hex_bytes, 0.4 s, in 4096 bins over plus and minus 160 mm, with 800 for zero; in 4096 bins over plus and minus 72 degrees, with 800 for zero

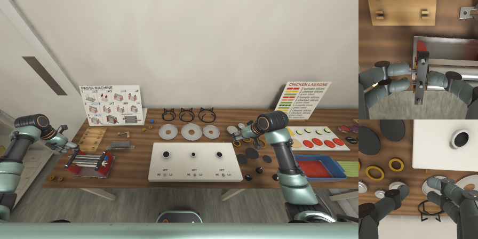R 330 564 357, -3 95 30, -99 0 -12, 24, tips 0 -21 146, 12 20 147, -12 20 147. L -595 624 312, 2 100 -2, 100 -2 -5, 22, tips 0 20 130, 12 -19 130, -12 -19 130. Base. Head 0 49. Camera 757, 0 76 65, 100 0 0

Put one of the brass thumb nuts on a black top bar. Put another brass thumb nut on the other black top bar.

8038027FC800800800CF880080080080080080080080080074279F7AB800800800D34800800800800800800800800800800800800800800
